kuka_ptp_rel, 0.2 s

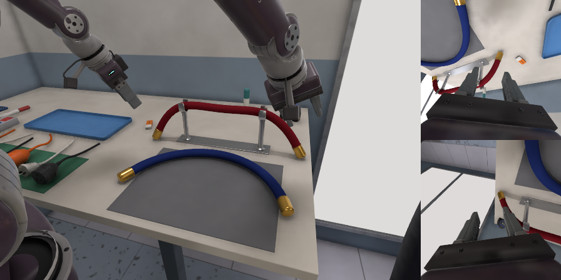R joints 24 17 30 81 1 14 -47, 566 -418 178, 55 -25 -80, -25 86 -44, 52. L joints -19 17 11 107 -1 19 -8, 503 33 179, 43 -15 -89, 45 89 7, 52. Torso joints 647. Camera 36 -452 405, 77 40 -50, 44 -90 -4

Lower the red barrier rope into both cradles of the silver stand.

R: PTP_REL {A1 0.33, A2 -2.48, A3 -0.02, A4 1.80, A5 -0.75, A6 0.34, A7 3.07}
L: PTP_REL {A1 -0.80, A2 -1.57, A3 -0.59, A4 0.67, A5 1.14, A6 1.72, A7 0.10}
